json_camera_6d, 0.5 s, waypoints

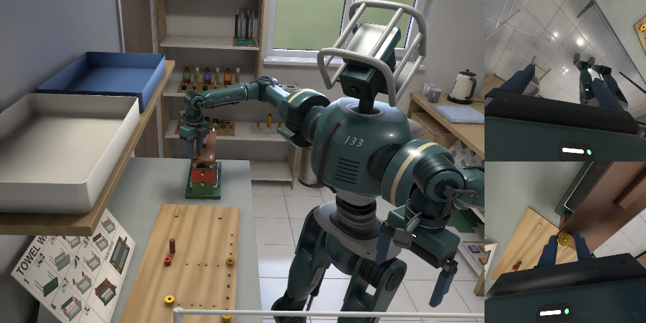R -177 -28 1520, -4 89 46, 63 -34 70, 32. L 300 210 737, -4 88 47, -53 -42 74, 110. Base. Camera 887, 4 -88 -47
{"right": {"position": [-0.177, -0.028, 1.520], "rotation": [-0.777, -0.320, 0.543, 0.629, -0.337, 0.701], "gripper": 0.032}, "left": {"position": [0.300, 0.210, 0.737], "rotation": [-0.849, 0.213, -0.484, -0.527, -0.416, 0.741], "gripper": 0.110}, "base": [0.000, 0.000, 0.000]}

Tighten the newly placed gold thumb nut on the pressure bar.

{"right": {"position": [-0.177, -0.027, 1.521], "rotation": [-0.903, 0.167, -0.395, -0.427, -0.437, 0.792], "gripper": 0.032}, "left": {"position": [0.300, 0.211, 0.738], "rotation": [-0.849, 0.213, -0.484, -0.527, -0.416, 0.741], "gripper": 0.110}, "base": [0.000, 0.000, 0.000]}
